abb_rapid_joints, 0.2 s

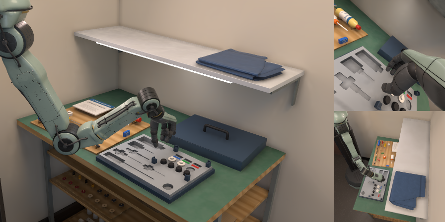R joints 2 19 108 30 -101 -41, 607 91 900, 1 1 -100, 63 78 1, 42, tips 20 25 149, 31 86 150, 8 87 150, -14 49 79. Torso joints 611. Base. Camera 467 -1253 1625, 11 91 -40, 99 -9 6
MoveAbsJ [2.3,18.9,108.2,30.0,-100.6,-40.9], vmax, fine, tool0;
g_MoveTo 42.3;
Set_thumb [19.6,25.1,148.5];
Set_index [30.8,86.4,150.2];
Set_middle [8.0,86.6,149.7];
Set_ring [-13.7,48.8,79.3];
Set_torso [610.6];
Set_base [0.0,0.0,0.0];

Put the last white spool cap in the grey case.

MoveAbsJ [-1.9,15.0,113.7,30.5,-102.4,-39.5], vmax, fine, tool0;
g_MoveTo 42.4;
Set_thumb [19.4,25.3,148.5];
Set_index [30.8,86.0,150.2];
Set_middle [8.0,86.1,150.1];
Set_ring [-13.8,49.0,79.1];
